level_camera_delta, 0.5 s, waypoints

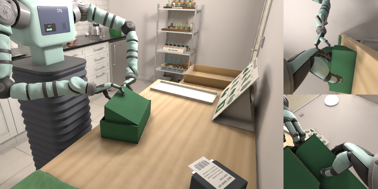R -100 399 850, 72 70 -2, 70 -72 -2, 46, tips 13 8 104, 18 68 106, 4 67 105. L -52 449 976, 36 64 -69, 53 46 71, 61, tips 13 -3 105, 17 -77 105, 3 -75 105. Base. Camera 528, 1 41 91, 100 -2 0

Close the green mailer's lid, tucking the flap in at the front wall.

R484502495501500516502t500499500i500501500m500501500 L500502501501500500487t500492500i501501501m500506500 B500500500
